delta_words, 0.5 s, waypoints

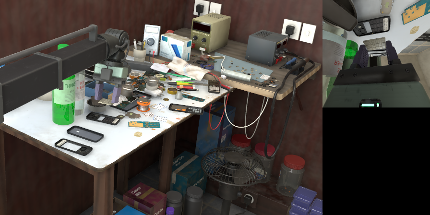R -119 626 1383, -9 95 -31, 96 0 -28, 46. Base. Camera 709, 4 42 91, 100 -9 0

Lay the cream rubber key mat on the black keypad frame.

R down 39 tipaway 0 close 4 B500500500
